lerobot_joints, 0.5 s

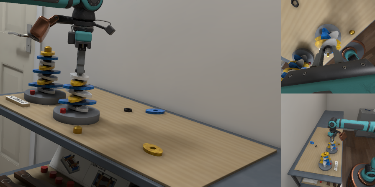R joints -8 -4 95 0 89 -150, 607 81 174, 0 0 -100, -37 -93 0, 29. Base. Camera 61 -1079 417, 55 80 -23, 84 -54 11
{"j1.pos": -8.4, "j2.pos": -4.2, "j3.pos": 95.4, "j4.pos": 0.0, "j5.pos": 88.9, "j6.pos": -150.0, "grip.pos": 26, "forward.pos": 0.0, "left.pos": 0.0, "turn_left.pos": 0.0}

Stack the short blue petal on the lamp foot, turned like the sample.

{"j1.pos": -8.4, "j2.pos": -4.2, "j3.pos": 96.2, "j4.pos": 0.0, "j5.pos": 88.1, "j6.pos": -150.1, "grip.pos": 38, "forward.pos": 0.0, "left.pos": 0.0, "turn_left.pos": 0.0}
